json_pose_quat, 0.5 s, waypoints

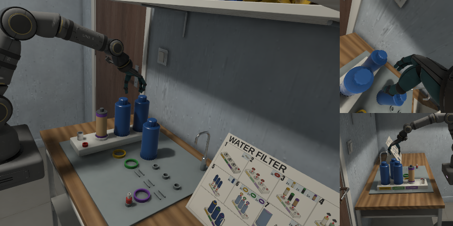R 578 39 282, 0 0 -100, 100 -8 0, 55, tips 13 5 104, 20 73 105, 5 73 105. Base. Camera 66 -805 608, 61 69 -39, 78 -62 12
{"arm": {"position": [0.578, 0.039, 0.282], "rotation": [0.001, 0.734, 0.679, -0.001], "gripper": 0.055, "thumb": [0.013, 0.005, 0.104], "index": [0.020, 0.073, 0.105], "middle": [0.005, 0.073, 0.105]}, "base": [0.000, 0.000, 0.000]}

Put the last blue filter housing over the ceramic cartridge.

{"arm": {"position": [0.598, -0.080, 0.241], "rotation": [0.000, 0.605, 0.796, 0.001]}}
